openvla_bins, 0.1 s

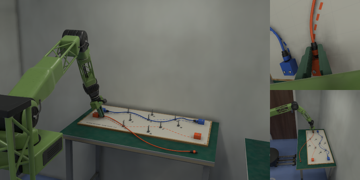R -235 188 2199, 29 87 39, -30 47 -83, 16. Base. Camera 859, 4 -96 -29

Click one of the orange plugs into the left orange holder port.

126 128 128 128 128 128 0 128 128 128
